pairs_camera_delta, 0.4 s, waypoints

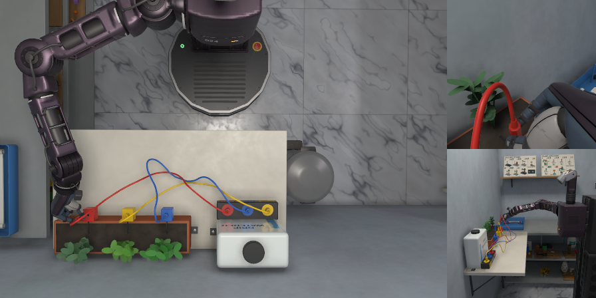R -419 199 1037, 34 60 72, -87 50 -1, 5, tips 13 26 104, 13 49 105, 5 38 53, -9 36 47, -18 35 42. Base. Camera 1207, 2 2 -100

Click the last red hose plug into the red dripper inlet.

position x=+0 y=+1 z=+7 rotation rx=-0.4 ry=+0.3 rz=+0.3 grip=-5 thumb thumb_x=+2 thumb_y=+11 thumb_z=-4 index index_x=+2 index_y=-11 index_z=-3 middle middle_x=+0 middle_y=+0 middle_z=+0 ring ring_x=+0 ring_y=+0 ring_z=+0 little little_x=+0 little_y=+0 little_z=+0 | base forward=+0 left=+0 turn_left=+0.0
